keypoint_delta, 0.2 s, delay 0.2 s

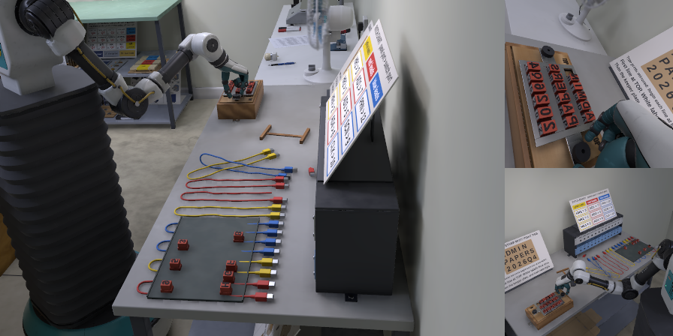R -100 640 1727, 0 100 -1, 83 0 56, 19, tips 16 23 125, 15 70 125, 6 43 73, -10 40 66, -22 40 58. Base. Camera 1570, -3 48 88, 100 7 0

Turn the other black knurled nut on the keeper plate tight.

R500500499528500480472500523t500499500i500500500m500500501r500501499l501499501 B500500500
